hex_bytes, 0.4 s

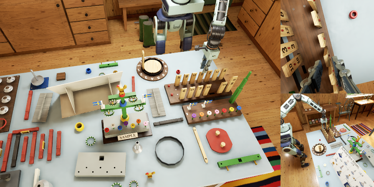R 409 968 894, 0 100 0, -19 0 98, 26. Base. Camera 1108, 0 81 58, 100 0 0

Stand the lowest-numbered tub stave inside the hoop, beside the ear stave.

8007FA99081B80681ECF6800800800
